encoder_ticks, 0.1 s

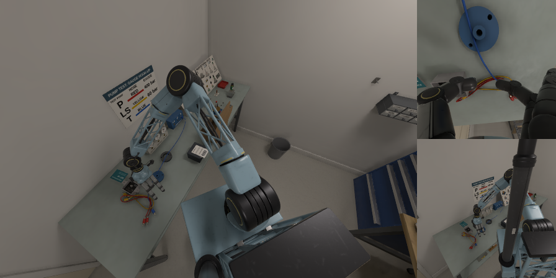R joints -4 65 50 112 115 -39 60, 448 435 82, -15 10 -98, -82 -56 7, 36, tips 0 -31 158, 30 123 158, 0 28 160, -30 125 157. Torso joints 693. Base. Camera 9 176 986, 56 -23 -80, -38 -93 0
1999,2791,2622,3328,3354,1601,2730,36,0,-31,158,30,123,158,0,28,160,-30,125,157,693,0,0,2048

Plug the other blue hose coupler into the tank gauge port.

1998,2798,2619,3324,3352,1604,2730,36,0,-31,158,30,124,157,0,28,160,-30,125,157,694,0,0,2048
